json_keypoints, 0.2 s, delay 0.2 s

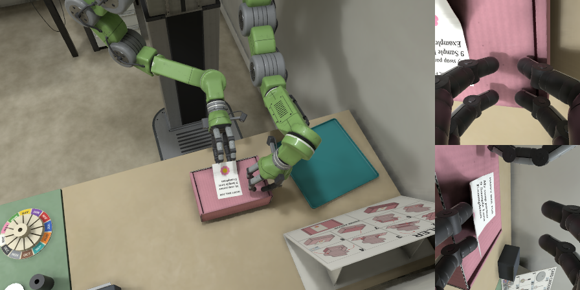R 498 -23 909, 95 -13 -29, 30 0 96, 64, tips 19 -40 147, 18 40 147, -18 40 146, -18 -39 146. L 590 55 875, -5 -31 -95, 18 93 -31, 16, tips 18 16 147, 18 -16 147, -18 -16 147, -18 16 147. Base. Camera 925 -188 1826, -46 15 -88, 30 95 1
{"right": {"points": [384.2, -7.7, 944.3, 485.6, -23.0, 869.2, 510.3, -22.6, 949.1], "thumb": [18.8, -40.0, 146.8], "index": [18.4, 39.5, 146.7], "middle": [-18.4, 39.7, 146.5], "ring": [-18.4, -39.4, 146.4]}, "left": {"points": [596.4, 91.8, 989.1, 593.3, 71.8, 869.4, 586.7, 38.2, 880.6], "thumb": [18.3, 16.1, 146.6], "index": [18.4, -15.9, 146.8], "middle": [-18.4, -16.2, 146.6], "ring": [-18.4, 15.6, 146.6]}, "base": [0.0, 0.0, 0.000]}

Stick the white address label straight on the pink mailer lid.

{"right": {"points": [387.9, 0.9, 944.5, 487.7, -22.7, 869.5, 512.7, -22.3, 949.5], "thumb": [18.8, -40.1, 146.8], "index": [18.4, 39.9, 146.7], "middle": [-18.4, 39.8, 146.7], "ring": [-18.4, -39.8, 146.9]}, "left": {"points": [597.1, 91.0, 983.8, 593.9, 71.3, 864.1, 587.2, 37.5, 875.3], "thumb": [18.0, 16.7, 146.7], "index": [18.4, -15.3, 147.5], "middle": [-18.4, -16.4, 146.5], "ring": [-18.4, 16.1, 147.2]}, "base": [0.0, -0.1, 0.000]}
